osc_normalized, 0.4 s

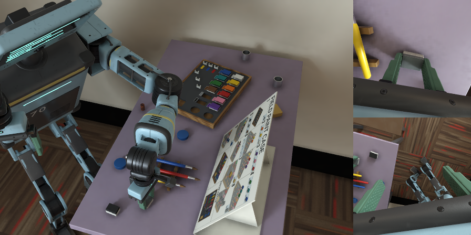R 404 -201 325, 0 0 -100, -52 -85 0, 110. L 575 64 21, 0 1 -100, 32 -95 -1, 37. Base. Camera 1124 -297 1060, -52 47 -71, 68 74 -1

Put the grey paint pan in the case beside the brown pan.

[0.000, 0.000, 0.000, 0.000, 0.000, 0.000, -1.00, 0.001, 0.000, 0.082, 0.000, 0.000, 0.000, 0.51, 0.000, 0.000, 0.000]
